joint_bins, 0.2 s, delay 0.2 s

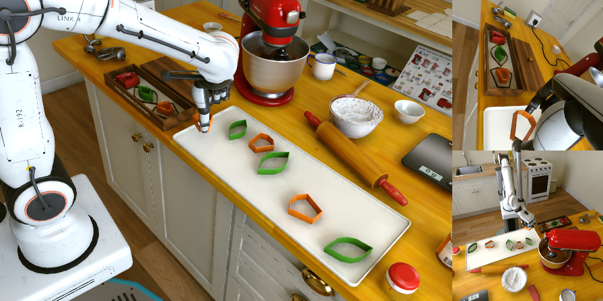R joints 1 0 121 29 56 -104, 518 112 1003, 0 -2 -100, 50 87 -1, 37, tips 21 26 176, 22 105 178, 9 63 91, -14 60 82, -31 59 74. Torso joints 501. Base. Camera 39 -600 1649, 47 58 -67, 81 -58 6

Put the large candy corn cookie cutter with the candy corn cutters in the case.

107 143 111 121 142 112 40 128 128 128 128 128 128 128 128 128 128 128 128 128 128 128 128 128 128 128
